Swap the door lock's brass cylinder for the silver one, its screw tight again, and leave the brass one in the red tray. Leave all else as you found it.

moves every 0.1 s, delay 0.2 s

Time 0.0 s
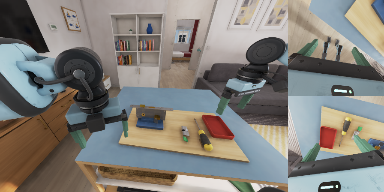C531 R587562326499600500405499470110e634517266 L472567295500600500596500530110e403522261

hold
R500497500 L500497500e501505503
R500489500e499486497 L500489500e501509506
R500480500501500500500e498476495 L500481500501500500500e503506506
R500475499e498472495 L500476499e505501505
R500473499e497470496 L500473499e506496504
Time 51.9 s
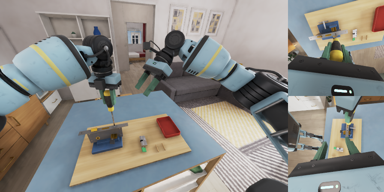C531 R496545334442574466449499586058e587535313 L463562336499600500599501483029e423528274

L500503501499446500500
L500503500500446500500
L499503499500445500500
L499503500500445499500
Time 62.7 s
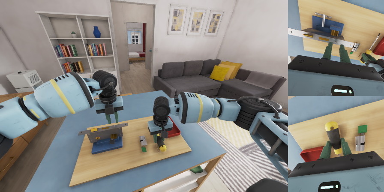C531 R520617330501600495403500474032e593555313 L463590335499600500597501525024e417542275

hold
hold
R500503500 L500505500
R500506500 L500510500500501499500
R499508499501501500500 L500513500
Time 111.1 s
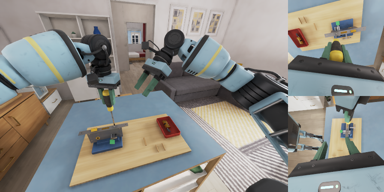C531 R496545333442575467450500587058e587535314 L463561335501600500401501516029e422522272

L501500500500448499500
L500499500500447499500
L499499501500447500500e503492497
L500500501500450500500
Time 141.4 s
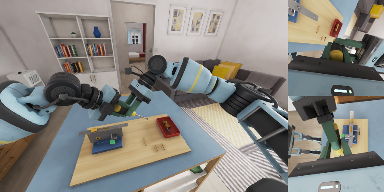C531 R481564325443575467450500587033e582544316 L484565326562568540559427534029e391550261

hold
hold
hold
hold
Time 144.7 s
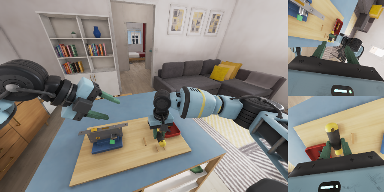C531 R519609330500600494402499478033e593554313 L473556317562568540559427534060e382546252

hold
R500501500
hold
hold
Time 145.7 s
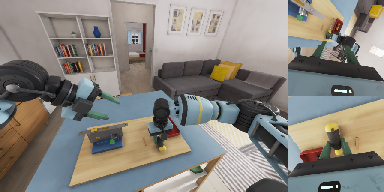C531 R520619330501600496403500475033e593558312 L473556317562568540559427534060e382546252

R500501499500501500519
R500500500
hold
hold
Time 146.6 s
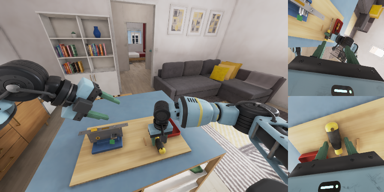C531 R520621329501600497402500478052e594559312 L473556317562568540559427534060e382546252

R502465499
R505459497e505479499
R509458495
R512461493
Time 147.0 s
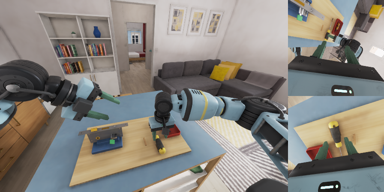C531 R520610329501600497402500478052e595554312 L473556317562568540559427534060e382546252

R512466492
R509476494
R506484496
R503492498
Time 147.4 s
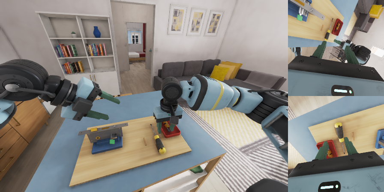C531 R525592326501600497403500478052e599546310 L473555317562568540559427534060e382546252

hold
hold
hold
hold
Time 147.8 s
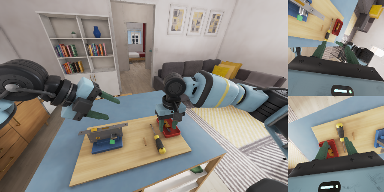C531 R527589325501600497402500478052e601544309 L473556317562568540559427534060e382546252

hold
hold
hold
hold
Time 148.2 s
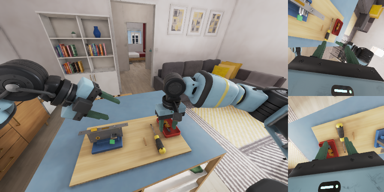C531 R527589325501600497402500478052e601544309 L473556317561568540559427534060e382546252

hold
hold
hold
hold
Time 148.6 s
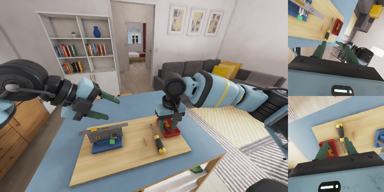C531 R527589325501600497402500478052e601544309 L473556317561568540559427534060e382546252

done
